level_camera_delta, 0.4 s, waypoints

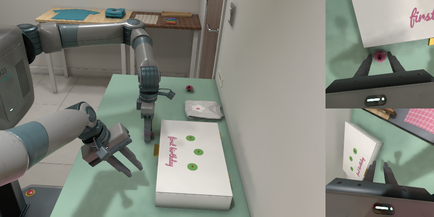R -66 612 620, 48 85 23, -82 53 -24, 29. L -33 704 912, 0 100 0, -4 0 -100, 59. Base. Camera 723, 2 54 84, 100 -4 0

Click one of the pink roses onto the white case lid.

R500500500 L500500500500500499497 B500500500
